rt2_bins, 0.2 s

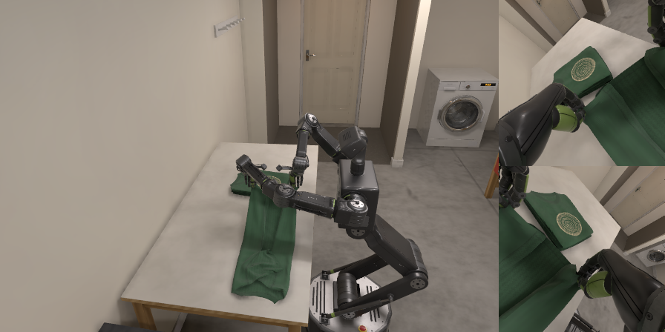R 333 -92 184, -1 6 -100, 24 -97 -6, 0, tips 15 49 120, 20 60 126, 4 57 124, -13 53 122, -28 55 110. L 554 -82 182, 0 7 -100, 7 100 7, 0, tips 15 -51 119, 18 -60 126, 4 -56 123, -12 -53 122, -27 -56 109. Base. Camera 209 1463 1201, 20 -85 -49, -98 -19 -6

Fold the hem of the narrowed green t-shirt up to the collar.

0 127 129 144 128 128 125 255 128 128 128 128 128 128 128 128 128 128 128 128 128 128 128 128 127 143 128 128 130 255 128 128 128 128 128 128 128 128 128 128 128 128 128 128 128 128 128 128
